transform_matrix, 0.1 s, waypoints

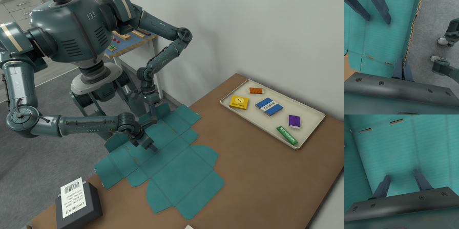R 479 -19 797, 0 26 -97, 100 0 0, 63. L 369 86 820, 31 -23 -92, -95 0 -31, 3. Base. Camera 914 -160 1459, -56 37 -74, 64 76 -11
right matrix: 0.002 1.000 0.003 0.479 0.966 -0.003 0.259 -0.019 0.259 0.002 -0.966 0.797; gripper: 0.063
left matrix: -0.069 -0.949 0.307 0.369 -0.974 -0.002 -0.228 0.086 0.217 -0.314 -0.924 0.820; gripper: 0.003
base: 0.000 0.000 0.000

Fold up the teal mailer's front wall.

right matrix: -0.002 1.000 -0.005 0.476 0.966 0.004 0.259 -0.018 0.259 -0.005 -0.966 0.787; gripper: 0.064
left matrix: -0.061 -0.953 0.297 0.368 -0.974 -0.008 -0.226 0.088 0.218 -0.304 -0.928 0.819; gripper: 0.000
base: -0.001 0.000 0.000
